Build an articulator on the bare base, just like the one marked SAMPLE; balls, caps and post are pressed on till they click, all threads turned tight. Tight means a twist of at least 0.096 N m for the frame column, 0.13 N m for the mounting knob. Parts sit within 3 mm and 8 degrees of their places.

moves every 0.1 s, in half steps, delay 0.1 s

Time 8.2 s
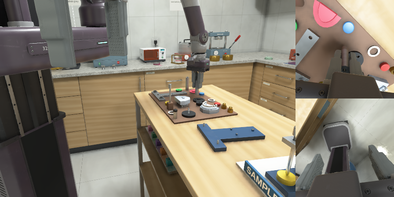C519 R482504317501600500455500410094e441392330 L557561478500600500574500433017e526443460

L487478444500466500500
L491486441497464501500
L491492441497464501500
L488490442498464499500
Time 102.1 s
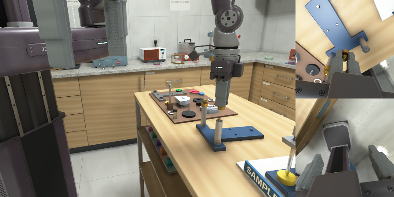C519 R482504317501600500455500410094e441392330 L550549385500600501440501420012e524427395

L480498461497498501500
L489500480
hold
hold
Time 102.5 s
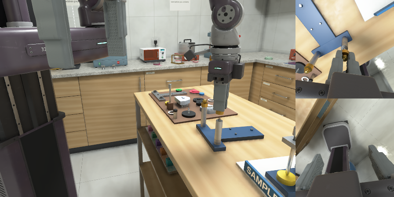C519 R482504317501600500455500410094e441392330 L545548375500600500442500419012e521427389

hold
hold
hold
L497500501
hold
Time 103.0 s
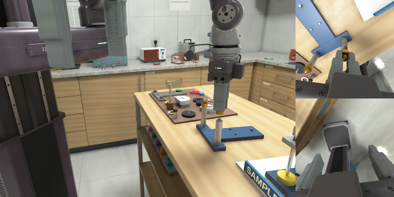C519 R482504317501600500455500410094e441392330 L545548375500600500442500419012e521427389

hold
L499498502
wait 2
L497500501
L499506502
L501508503
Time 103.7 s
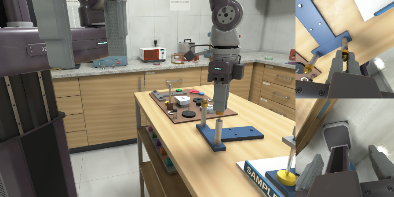C519 R482504317501600500455500410094e441392330 L545549376500600500442500419012e521427389

L501508503
L499508502
L497510501
L497510501
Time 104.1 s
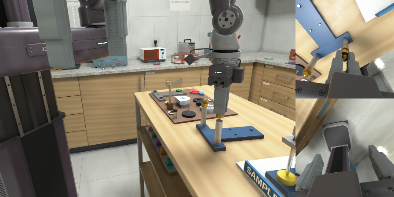C519 R482504317501600500455500410094e441392330 L546551376500600500442500419012e522429389

L497508501
L497508501
L497508501
hold
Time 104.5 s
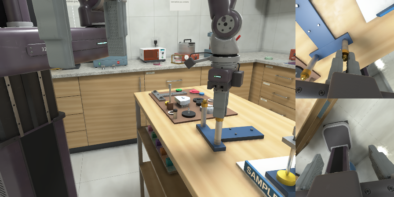C519 R482504317501600500455500410094e441392330 L546553376500600500442500419012e523431389

L499498502
hold
hold
hold
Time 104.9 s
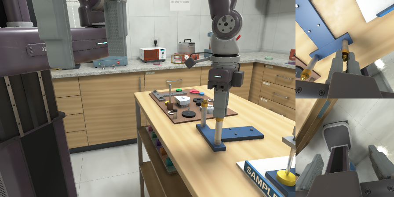C519 R482504317501600500455500410094e441392330 L546553376500600500442500419012e523431389

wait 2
L497502501
L497506501
L497510501
L497512501
L497516501
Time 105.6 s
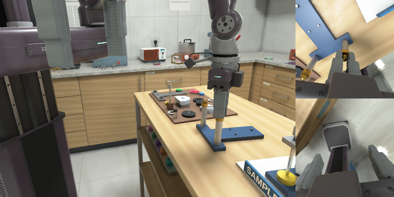C519 R481504317501600500455500410094e441392330 L546553376500600500442500419012e523431388

L497518503
hold
hold
L498512504
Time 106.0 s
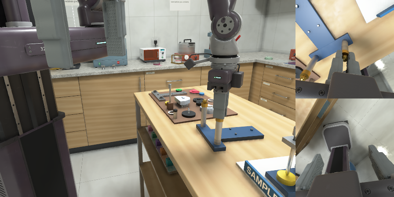C519 R481504317501600500455500410094e441392330 L546554376501600500442500419012e523432388

L497506503
L497500503
L497494503
hold
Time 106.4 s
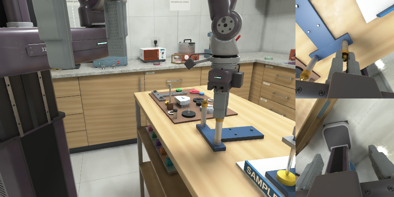C519 R482505317501600500455500410094e441392330 L546554376500600500442500419012e523431388

hold
hold
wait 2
L497496501
L497498501500500500511
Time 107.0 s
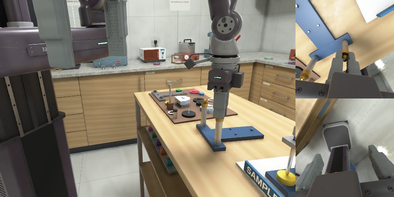C519 R482504317501600500455500410094e441392330 L546554376500600500442500419012e523431388

hold
hold
L499500502
L499496502500498500500
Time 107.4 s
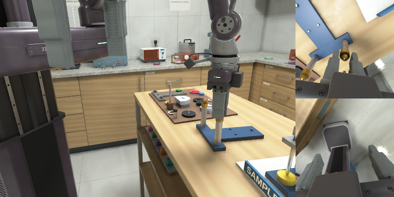C519 R482504317501600500455500410094e441392330 L546554376500600500442500419023e523431388

L498478504500496500500
L496462509500492500500
L491464520500480500500
L487474529500470500503
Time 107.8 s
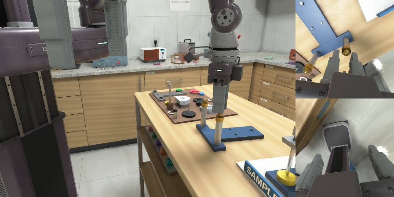C519 R482505317501600500455500410094e441392330 L545548377500600500446500416023e521428390

L488486534500466500500
L489496535500464500500
L488498534502464501500
L488498534500464500500
